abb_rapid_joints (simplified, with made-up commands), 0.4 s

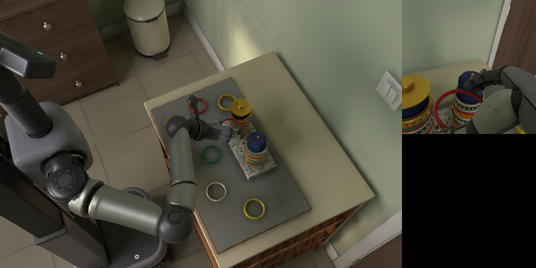R joints 88 48 82 121 27 82 -33, 550 -83 1005, 55 38 -75, 63 -78 7, 62, tips 13 2 105, 20 75 106, 5 78 106, -8 35 50. Torso joints 803. Base. Camera 272 -633 2117, 15 45 -88, 92 -39 -5
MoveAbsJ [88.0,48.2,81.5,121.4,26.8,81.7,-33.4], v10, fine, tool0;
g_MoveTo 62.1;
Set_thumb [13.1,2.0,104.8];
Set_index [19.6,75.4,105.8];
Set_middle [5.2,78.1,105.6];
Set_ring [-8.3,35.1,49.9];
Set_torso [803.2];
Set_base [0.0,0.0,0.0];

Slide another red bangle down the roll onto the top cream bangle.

MoveAbsJ [89.6,48.9,81.6,108.0,29.6,74.9,-37.1], v200, fine, tool0;
g_MoveTo 47.5;
Set_thumb [12.7,6.5,105.5];
Set_index [19.6,75.7,105.6];
Set_middle [5.2,74.4,105.5];
Set_ring [-8.2,35.1,49.8];
Set_base [0.0,-0.1,0.0];
